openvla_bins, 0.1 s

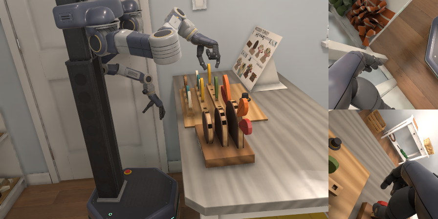R 190 -178 1179, 16 98 8, 99 -16 -4, 18, tips 15 24 124, 15 71 125, 6 44 71, -10 40 65, -22 40 58. L -74 33 1835, -32 85 43, -94 -35 -2, 96, tips 15 12 123, 21 -106 124, 4 -106 125, -13 -107 122, -28 -104 102. Base. Camera 1310, -11 -91 -40

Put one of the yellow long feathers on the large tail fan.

124 129 146 137 128 128 48 128 128 128 128 128 128 128 128 128 128 128 128 128 128 128 128 128 128 128 128 128 255 128 128 128 128 128 128 128 128 128 128 128 128 128 128 128 128 128 128
